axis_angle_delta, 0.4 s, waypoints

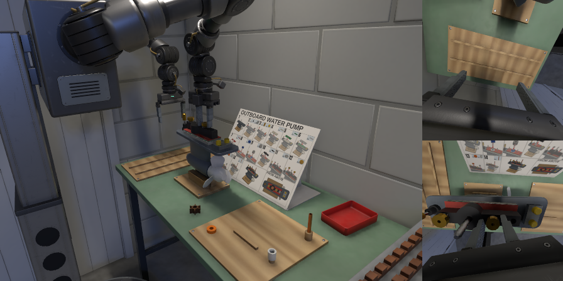R 450 -83 264, 0 0 -100, 31 -95 0, 35. L 469 250 213, 0 0 -100, -100 -4 0, 110. Base. Camera -77 -959 560, 50 80 -34, 84 -54 -3

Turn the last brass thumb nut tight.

right position: -0.1 0.0 0.0; rotation: 0.00 0.00 1.00 51.4
left position: 0.0 0.0 0.0
base: 0.0 0.0 0.0
